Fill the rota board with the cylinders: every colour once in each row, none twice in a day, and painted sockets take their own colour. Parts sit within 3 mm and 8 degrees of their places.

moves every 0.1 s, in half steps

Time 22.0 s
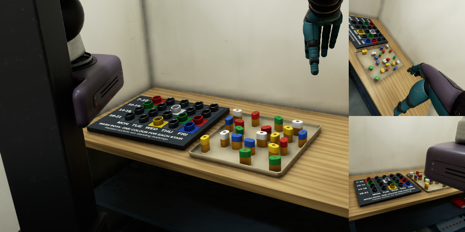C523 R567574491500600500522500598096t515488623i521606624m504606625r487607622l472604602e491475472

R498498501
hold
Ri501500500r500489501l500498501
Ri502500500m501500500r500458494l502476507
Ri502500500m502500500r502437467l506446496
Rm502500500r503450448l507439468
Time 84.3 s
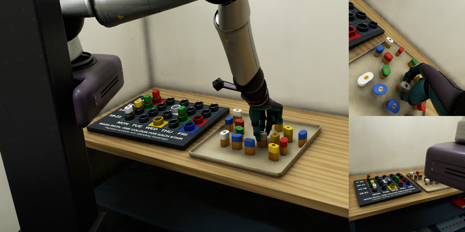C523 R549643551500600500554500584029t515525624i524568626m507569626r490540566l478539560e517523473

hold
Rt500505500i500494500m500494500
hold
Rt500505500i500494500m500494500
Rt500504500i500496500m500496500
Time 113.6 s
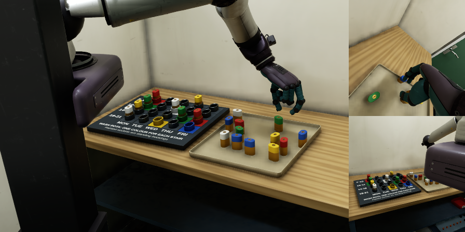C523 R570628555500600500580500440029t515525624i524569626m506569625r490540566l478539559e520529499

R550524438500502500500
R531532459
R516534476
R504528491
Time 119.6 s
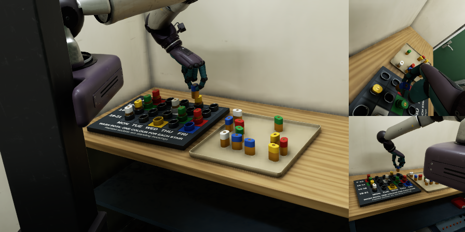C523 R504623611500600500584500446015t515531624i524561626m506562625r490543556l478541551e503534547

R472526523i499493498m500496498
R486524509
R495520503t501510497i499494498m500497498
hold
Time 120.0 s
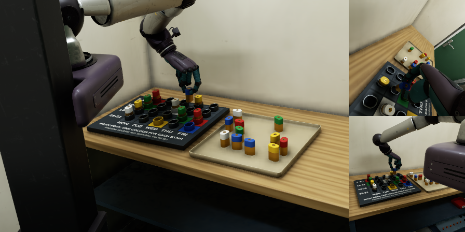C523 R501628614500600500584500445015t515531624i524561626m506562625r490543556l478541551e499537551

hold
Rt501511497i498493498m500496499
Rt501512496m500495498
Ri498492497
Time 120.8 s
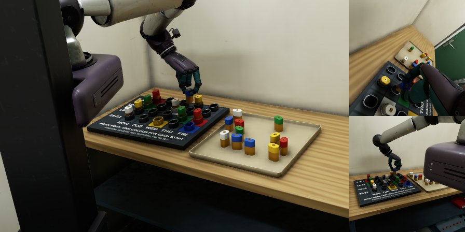C523 R501628614500600500584500446015t514531624i524561625m506562624r490543556l478541551e499538551

hold
hold
R501510497500504500500
R501522497500506500500t502515496
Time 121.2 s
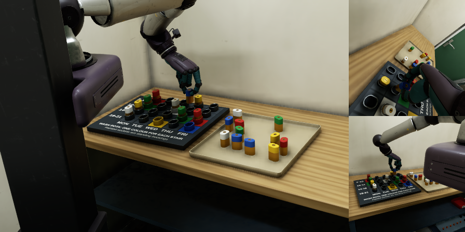C523 R501629614500600500584500445015t515532624i524560625m506562625r490543556l478541551e499538551

R501532497500506500500
R499534498
R499534498t502514496i498492498
R499530498t502513496m499495498
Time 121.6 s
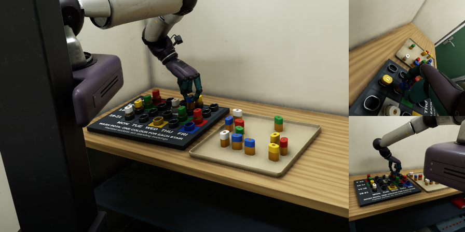C523 R501635614500600500582500443015t515532624i524561626m506562625r490543556l478541551e498542552

R499530498t502512497i498493498
R501526497t502511497
R501518497t502510497m500496498
Rm500497499
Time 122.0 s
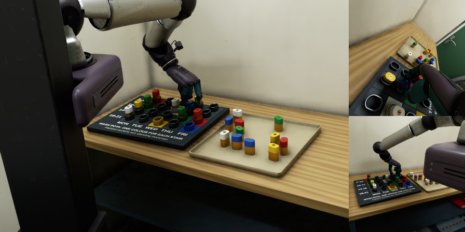C523 R501639614500600500582500443015t515531624i523560626m506561624r490543556l478541551e497544553

Ri500494498
Rt502513496
Rt502514496i499493498m500496499
Rt501511497i499495498m500497499
Rt500503499i499498499m500499499
R501500497t500499500i500501500m500501500
R499498498t500497500i500503500m500503500
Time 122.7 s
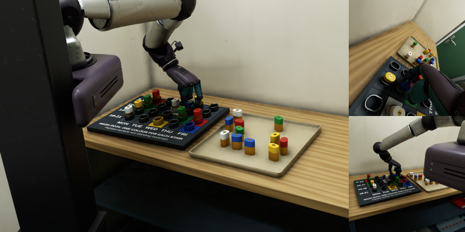C523 R501640614500600500582500443017t515529624i524561625m506562624r490543556l478541551e497545553

R499490498t500495500i500505500m500505500
R498470497
R503452493500498500500t500498500i500505500r500499502l500499501
R523440483500490500500m500502501r500500504l501497503
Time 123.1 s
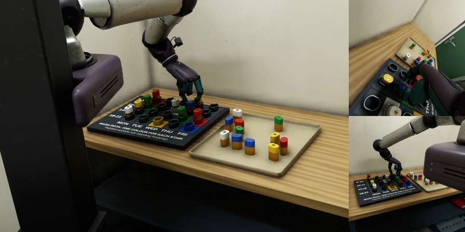C523 R502634613500600500583500444026t514525624i524567625m506567624r490542557l478541551e498542553

R547440470500480500500r500499504l501498505e542456450
R573454454500468500500r500497504e552454432
R588472445500460500500r500497504e555454418
R598486438500456500500r500499505l500500502e552458413
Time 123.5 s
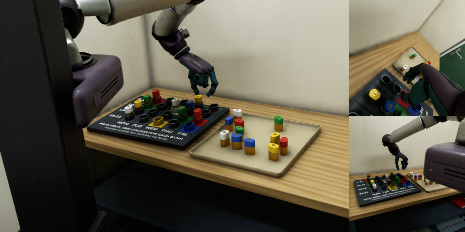C523 R514627606500600500592500461028t514525624i524568625m506568625r490540563l479539556e506534542

R600494437500454500500e549464405
R600498437500454500500r500500502l500500502e544470404
R598498438500454500500r500500501e537468401
R600498437500454500500l500500502e531472403
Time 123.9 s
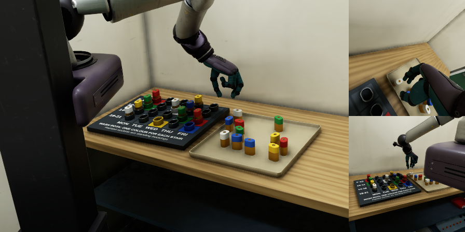C523 R532627596500600500599500488028t514525624i524568625m506568625r490540566l478539558e514527525

R600498437500454500500e525474401
R599498435502454499500e520478405
R598498438502454499500e515482408
R597500436502454499500e511488413
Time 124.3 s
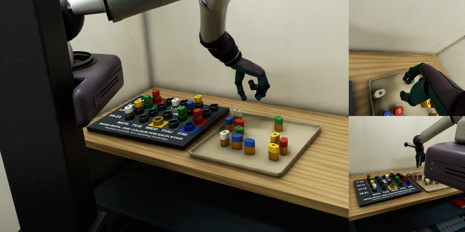C523 R550627585500600500599500516028t514525624i524568625m506568625r490540566l478539559e518523508

R595502440502458499500e508496422
R584512445502466499500e506506437
R568522457500476500500e504516462
R543532471e504524481
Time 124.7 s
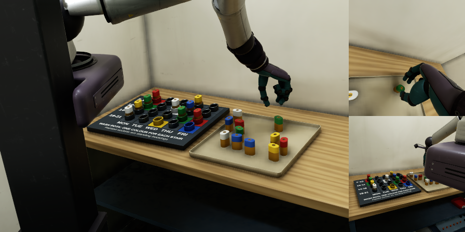C523 R565630576499600500594501535028t514525624i524568625m506568625r490540566l478539559e519524497

R524534482
R509530492
R502522496501500497500
hold
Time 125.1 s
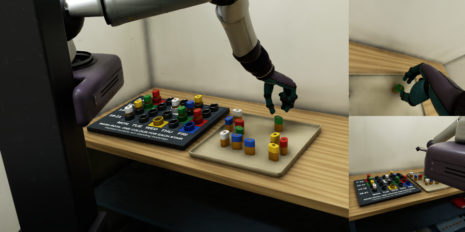C523 R567635575500600500593500536028t514525624i524568625m506568625r490540566l478539559e520528497

hold
hold
R497498499
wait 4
R497498499
hold
hold
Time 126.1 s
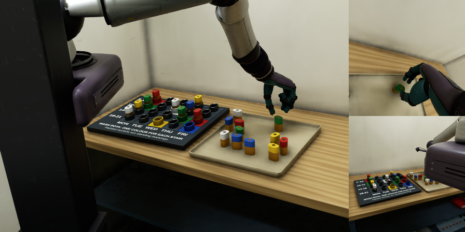C523 R567636575500600500593500536028t514525624i524568625m506568625r490540566l478539559e520528497

R496510498
R496520498
R496530498
R497530499
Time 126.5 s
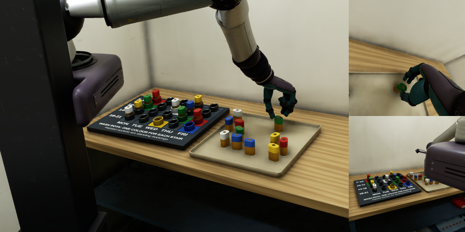C523 R567639575500600500593500536028t514525624i524568625m506568625r490540566l478539559e520530498

R496526498
R499520498
R499512498
hold
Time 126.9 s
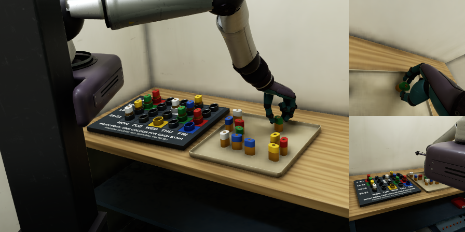C523 R567643575500600500593500536028t514525624i524568625m506568625r490540566l478539559e520533499

hold
hold
Rt501504500i500495500m500495500
hold
Rt500504500i500495500m500495500
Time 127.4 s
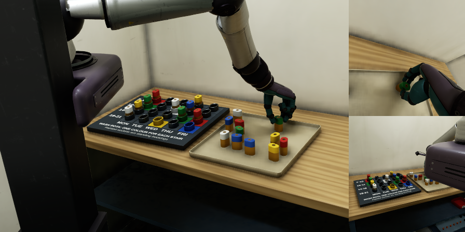C523 R567643575500600500593500536020t515529624i524564625m506563625r490540566l478539559e520534499

Rt500503500i500496500m501496500
Rt500503500
Rt500499500i500499500m500499500
Rt501508498i499497499m499496498r500500499l501500499
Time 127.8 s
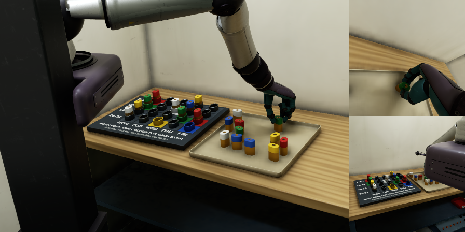C523 R567643575500600500593500536018t515529624i524562626m506562626r490540566l478539559e520534499

Rt502515495i498493497m499493496r500500497l501500497
R496494498t502518494i498492497m500492496e500502493
R496476498r500500497l501500497e500490488
R497452499t501518494i499491497m500491496r500500497l501501498
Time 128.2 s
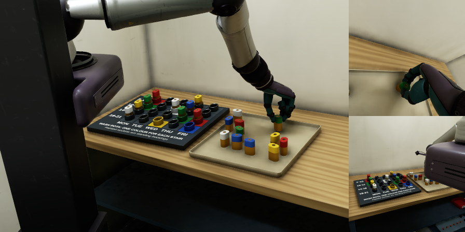C523 R566641575500600500593500536014t515531624i523561625m507561625r490540562l479539556e520534498

R495422503500502500500i499490497r500500497l501501498
R484406512500508500500r500500497l500500498
R456412532500518500500e491440515
R430432554500528500500i498492498m499491497r500501497l500500498
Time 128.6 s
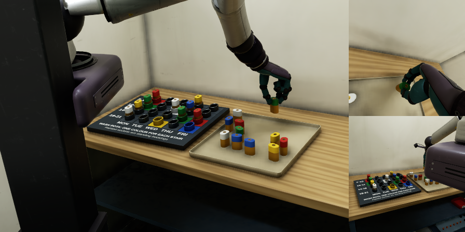C523 R564628577500600500595500531014t515531624i524561625m507561625r490540560l479539554e519523498

R408458572500536500500t502517495m499492497
R399476583500540500500
R395488585500542500500t501515495i499492497r499501499l500501499e483514605
R393494586500542500500t501513496m500493497r499501499e478524608
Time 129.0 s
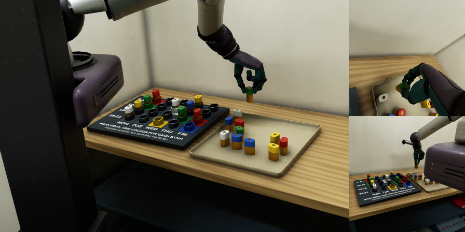C523 R545623593500600500600500506014t515531624i523561625m506561625r490541557l479540552e517521512

R393494586500542500500t501512496i500493497m500494497l500501499
R392494584498542501500i499494498r500501499l500501499
R392494584498542501500m500494498
R392496584500542500500t501514496i499494498r500502499
